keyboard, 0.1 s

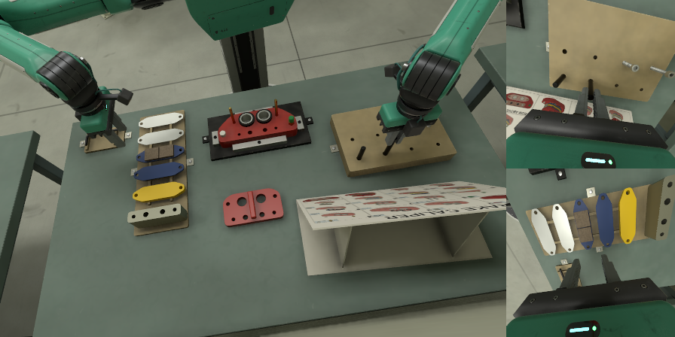R -412 588 418, 0 100 0, 14 0 -99, 41. L 275 634 386, 0 100 -1, 99 0 14, 11. Base. Camera 1541, -10 89 45, 99 11 0

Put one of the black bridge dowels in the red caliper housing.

L> a10 r17 w2 x11
